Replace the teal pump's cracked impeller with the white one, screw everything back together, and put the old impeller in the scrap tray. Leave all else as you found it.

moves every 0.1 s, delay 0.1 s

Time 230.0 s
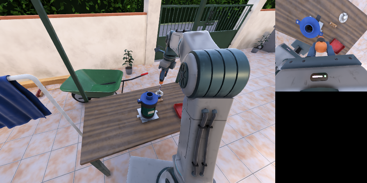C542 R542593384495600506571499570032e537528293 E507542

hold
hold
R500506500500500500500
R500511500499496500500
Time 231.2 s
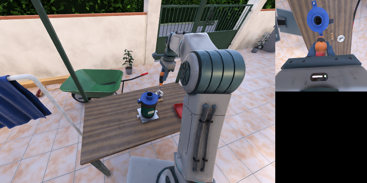C542 R542596385493600499471499596032e540530298 E507542

R498502501499436499500
R498502501499436500500
R498502500499437500500
R498502499500437500500
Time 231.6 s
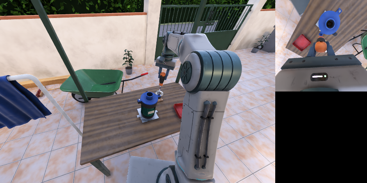C543 R541596386497600494407500537032e542531301 E507542

R498502499500436500500
R498502499499436500500
R499502499499436499500
R499502498499436499500
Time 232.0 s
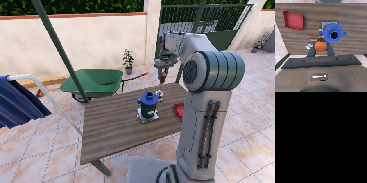C542 R541596386503600494413500451032e544531301 E507542

R500502497499436500500
R500502498499436500500
R500502498499436499500
R500502498499436499500
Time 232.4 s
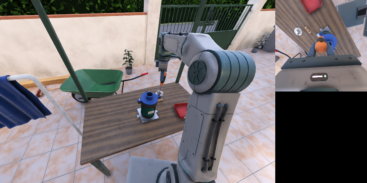C542 R541596385507600499484500401032e546530298 E507542

R501502498499436499500
R502501498499441499500
R501496499
R500490500499499500500
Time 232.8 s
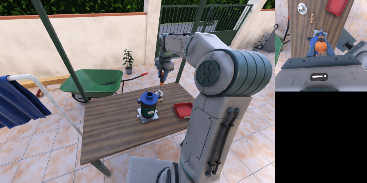C542 R541596384506600505565500424032e548528295 E507542

R499490500499530500500
R499495501500550501500
R499500501500560501500
R499500501500562501500
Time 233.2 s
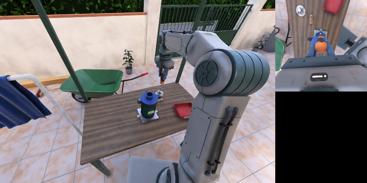C543 R541593384507600502541499409032e547529296 E507542

R500500501500562501500
R500500502500561500500
R501500502500561501500
R501500502500562501500
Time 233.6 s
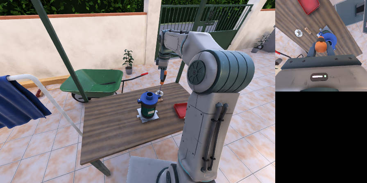C543 R540593385506600496456499410032e545531300 E507542

R501500501500562501500
R501499501500562501500
R501499500500562501500
R502500500500561501500
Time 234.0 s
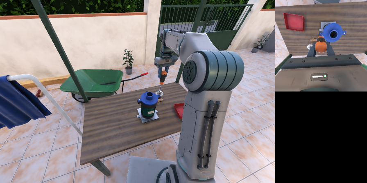C543 R541593386501600493403499476032e543532302 E507542

R502500500500561501500
R502500500500562501500
R502499499500562501500
R501499499500562501500
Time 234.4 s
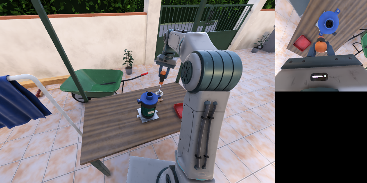C543 R541593386495600495419499559032e542531301 E507542

R501499499500562501500
R501500498500561501500
R501499498500561501500
R500500498500562501500
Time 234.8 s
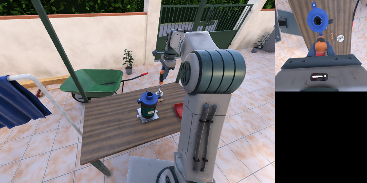C543 R542593385492600501494499600032e540529297 E507542

R500500499500562501500
R499499498500558501500
R500499498500537500500
R500500500500515500500
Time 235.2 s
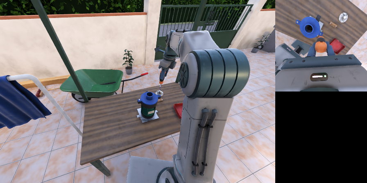C543 R542593384495600506571499570032e537528293 E507542

hold
hold
R500506500
R500511500500496500500
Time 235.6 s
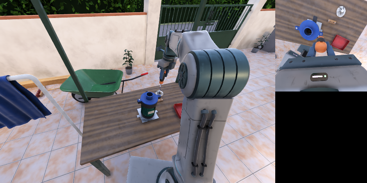C543 R542593384496600507580499560032e536528293 E507542

R501510501499475500500
R501504501499453499500
R501502502500440499500
R500502502500437499500
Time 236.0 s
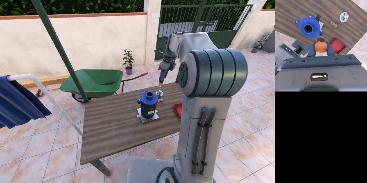C542 R542596385494600505557500582032e537528295 E507542

R500502502500436499500
R499502502500436499500
R499502501500436499500
R499502501500436499500
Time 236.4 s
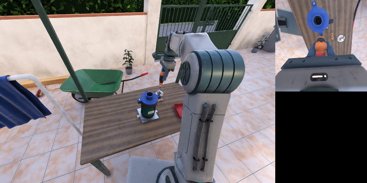C542 R542596385493600498472499596032e540530299 E507542

R498502501500436499500
R498503501500436499500
R498503500500436499500
R498503500500436500500
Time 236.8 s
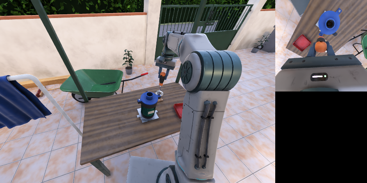C542 R541596386497600494407500538032e542532302 E507542

R498503500499436500500
R498503499499436500500
R498503498500436500500
R499502498500436500500
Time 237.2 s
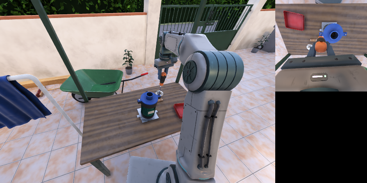C542 R541596386504600493413500451032e544532302 E507542

R499502498499436499500
R500502499499436499500
R500502498499436500500
R501502498499436500500
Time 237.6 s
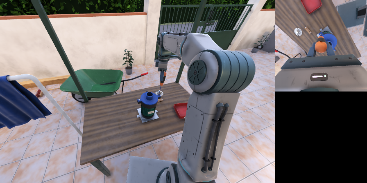C542 R540596385508600499483500401032e546530299 E507542

R501502498499436499500
R501501498500441499500
R501496499
R500490500499498500500
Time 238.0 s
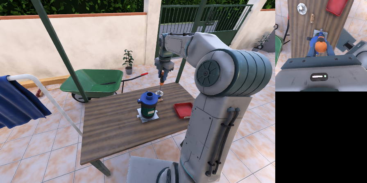C542 R541596384506600505565499424032e549528295 E507542

R499490500499530501500
R499495501500550501500
R499500501500560501500
R499500502500562500500
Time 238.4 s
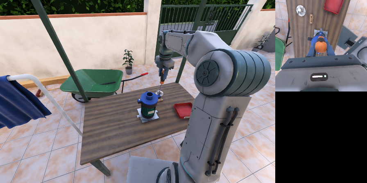C542 R541593384507600502541499409032e548529296 E507542

R499500502500562500500
R500500502500561501500
R500500501500561501500
R501500501500562501500
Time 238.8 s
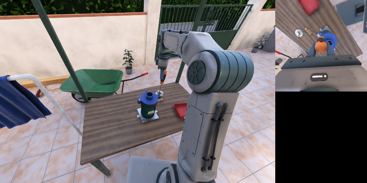C543 R540593385506600496456499410032e545531300 E507542

R501500501500562501500
R502499501500562501500
R502499501500562501500
R501500501500561500500
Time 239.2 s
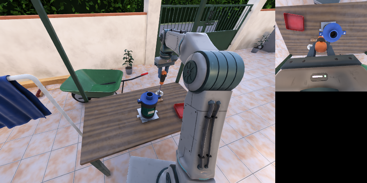C543 R541593386501600493403499476032e543532302 E507542

R502500500500561500500
R502500499500562501500
R502499499500562501500
R502499499500562501500
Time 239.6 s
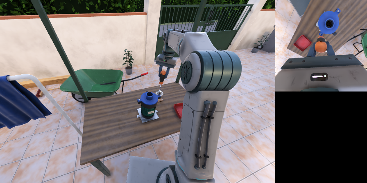C543 R541593386495600494419500559032e542531301 E507542

R501499499500562501500
R501500498501562501500
R501500498500561500500
R501499498500561500500
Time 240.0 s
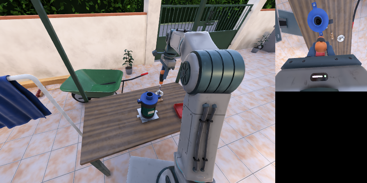C543 R542593385492600500494499600032e540530297 E507542

R500499499500562501500
R499499498500558501500
R500500499500537501500
R500501499500515500500
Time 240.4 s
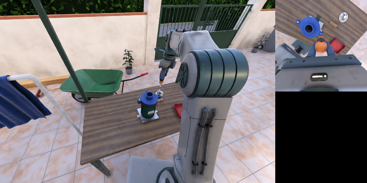C542 R542593385495600505572500570032e537528294 E507542

hold
R500499500
R500500500
R500506500
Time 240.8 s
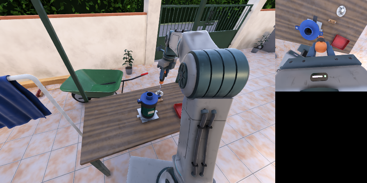C542 R542593384496600506580499560032e536528293 E507542

R500511500500496500500
R500509501500475500500
R501504502500453500500
R501502502500440499500
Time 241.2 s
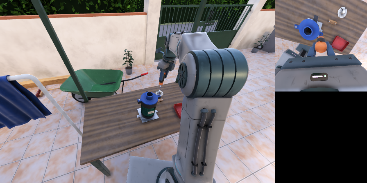C542 R542596385495600505565499576032e538528295 E507542

R501502502500437499500
R500502502500436499500
R500502502500436499500
R499502501500436499500
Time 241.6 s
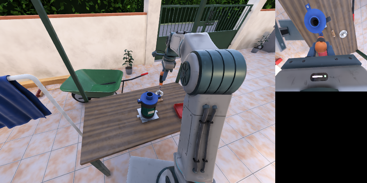C542 R542596385492600500493499600032e540530298 E507542

R498502501500436499500
R498502501500436499500
R498502501500436499500
R498502500500436499500
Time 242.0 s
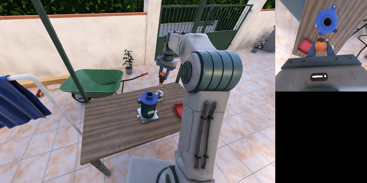C542 R542596386495600494418499557032e542531301 E507542

R498502500500436499500
R498502499500436499500
R499502499499437499500
R499502499499437499500
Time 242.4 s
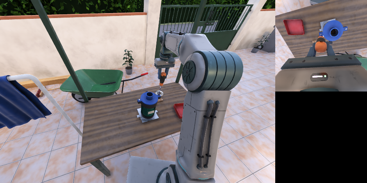C542 R541596386502600493404500471032e544532302 E507542

R499502499500436499500
R500502498500436499500
R500502498500436500500
R501502498499436499500
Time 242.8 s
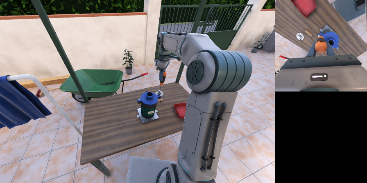C542 R540596385507600498473500404032e546530299 E507542

R500501498500441499500
R500496499
R500490500500495500500
R500490500499506500500
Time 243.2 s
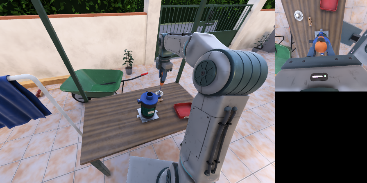C542 R541595384507600503535500406032e547529296 E507542

hold
R500500500500501500500
hold
R500500500
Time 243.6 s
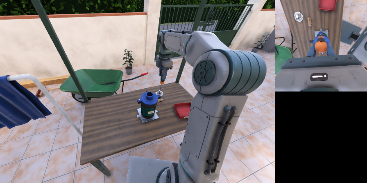C543 R541593384508600501530499405032e547529296 E507542

R500498500500500500507
R500490500
R498482502501500499500
R487482511502499497500
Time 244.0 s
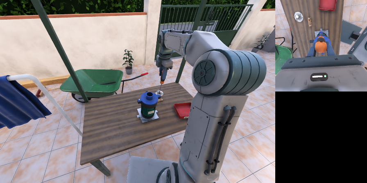C543 R540591385508600502530499405032e547529296 E507542

R475491522503498495500
R468509530504497493500
R467525532505496491500
R468534531506496490500
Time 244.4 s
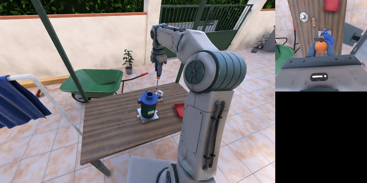C543 R532589392514599506532501405032e544532303 E507542

R469537530507496489500
R471539528507496488500
R472540527507496488500
R473541527507495487500
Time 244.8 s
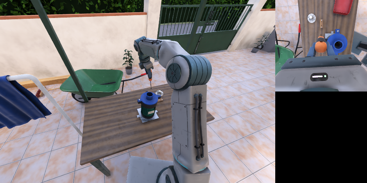C543 R520603405529595515538503408032e535539314 E507542

R474541526507495487500
R475542525507496487500
R476543524506496487500
R477544523506496487500
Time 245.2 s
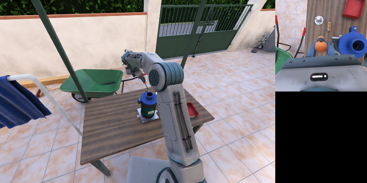C542 R509621415544586526545504411032e523550324 E507542

R478545522506496487500
R479546521505497488500
R480547519505497489500
R483548516504497490500
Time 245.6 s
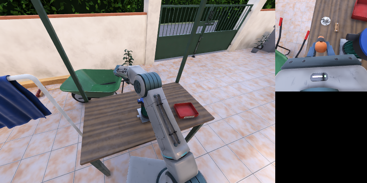C543 R500639425557574535550502413032e509567333 E507542

R486546513503498492500
R491541509502499494500
R495536504502499496500
R492533496
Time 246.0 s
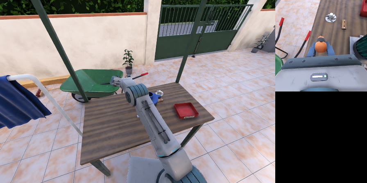C543 R494658430564566539552500415032e499586337 E507542

R487533491501500500507
R484534490
R486534492
R490532494
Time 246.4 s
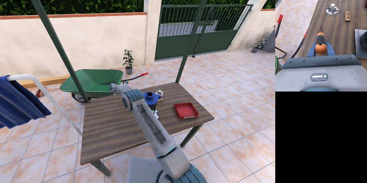C543 R489672428565564541553500415032e495595338 E507542

R493529495
R495524497
R497519498
R499511499
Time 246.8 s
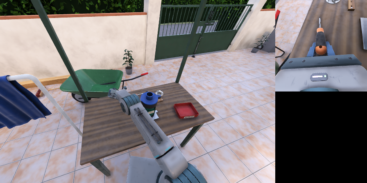C543 R486684426565564541553500415032e492604338 E507542

hold
R500503500499499501500
hold
hold
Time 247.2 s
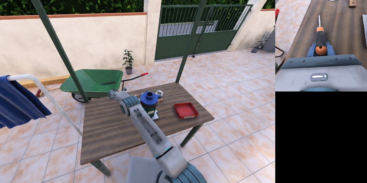C542 R485686426565564541553500415032e491606338 E507542

R500503500500500500526
hold
hold
hold
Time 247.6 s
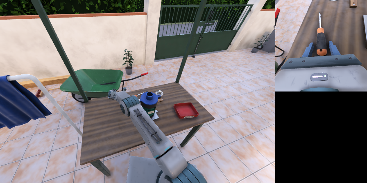C543 R485686426565564542554500416057e491606338 E507542

hold
hold
hold
hold
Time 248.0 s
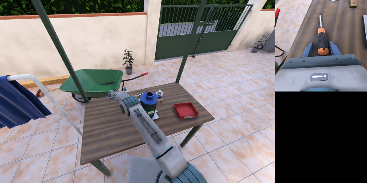C542 R485686426565564542554500416057e491606338 E507542

R499494496499501501521
R495484494500501501500
R489469492502502503500
R486462490505504506500
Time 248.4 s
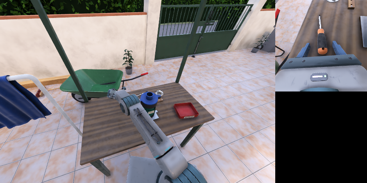C543 R484682424565564541553501415078e491603337 E507542

R488457489512511514500
R492457487518519522500
R498456486523527530500
R502457485525531535500
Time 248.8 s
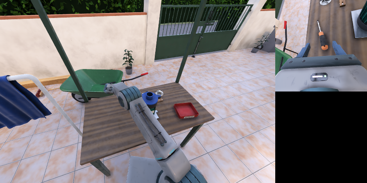C543 R479665419557570542533528410078e492585333 E507542

R506459484525534538500
R508462484523536539500
R510466484520538539500
R511469485518539539500
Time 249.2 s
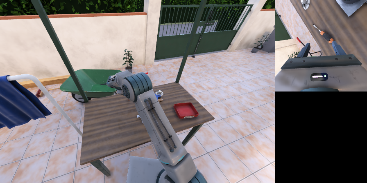C543 R482649413538580546466558426078e500561323 E507542

R512471485515539540500
R513472485513539540500
R515473485510540540500
R515474485507540540500
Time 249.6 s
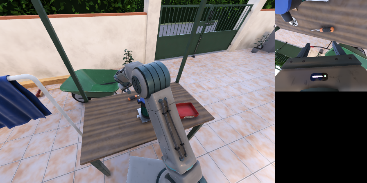C543 R486637407517586548409533474078e510544312 E507542

R517476484504540540500
R519477484502540541500
R519478483499540541500
R520479483496540541500
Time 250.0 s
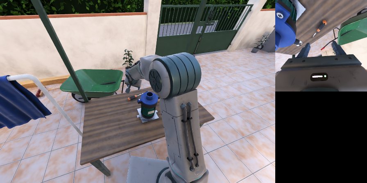C543 R493627400495587550408477531078e522533301 E507542

R522481482493539541500
R524482481491539541500
R527484480489538541500
R528487479486537541500
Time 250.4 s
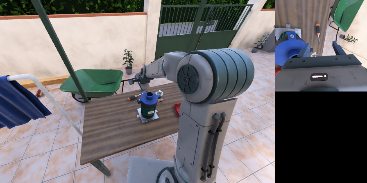C543 R502619392474583550464444574078e535527290 E507542

R531491478484536541500
R533495477482534540500
R534503477481531538500
R532510480482527534500
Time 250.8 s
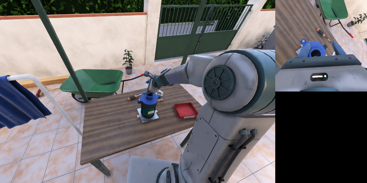C542 R515616383455574550535463586078e544524281 E507542

R524518486485520527500
R514522493488514520500
R504523499492508511500
R498521503496504505500
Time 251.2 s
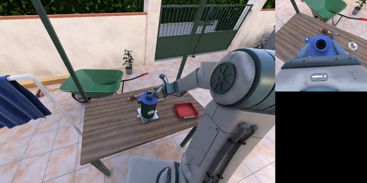C543 R524624378443566550566500575078e549525285 E507542

R494518505
R494518506
R494516505
R495514504
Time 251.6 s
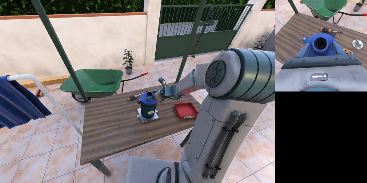C543 R522631380443565550566501575078e551527290 E507542

R497508502
hold
hold
hold
R497498501
